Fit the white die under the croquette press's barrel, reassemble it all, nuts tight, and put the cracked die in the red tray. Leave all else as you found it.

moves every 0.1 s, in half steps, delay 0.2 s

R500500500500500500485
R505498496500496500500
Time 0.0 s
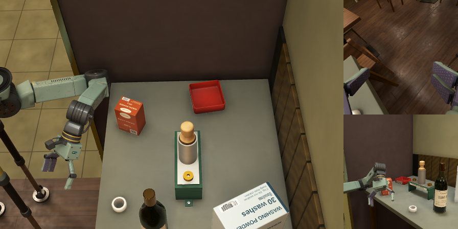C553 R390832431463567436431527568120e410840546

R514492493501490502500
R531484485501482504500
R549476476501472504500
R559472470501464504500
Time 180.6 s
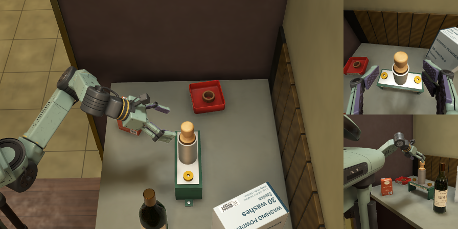C553 R483781452580560510512500401090e399797510

R496496500
hold
hold
hold
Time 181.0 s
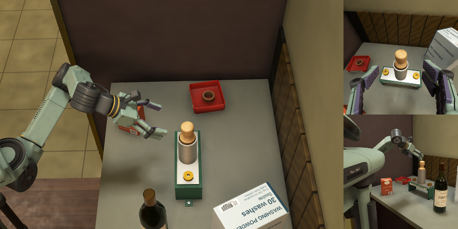C553 R479777451579560510512500401090e397794510

hold
hold
hold
hold
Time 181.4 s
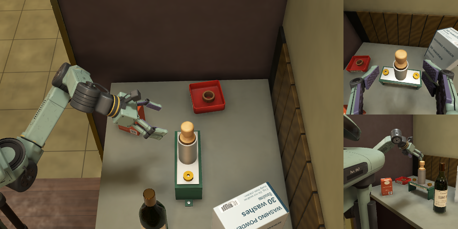C553 R479777451579560510512500401090e397794510

hold
hold
hold
hold
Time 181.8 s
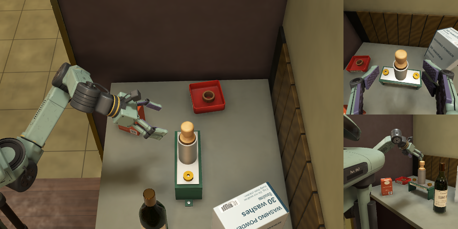C553 R479777451579560510512500401090e397794510

done
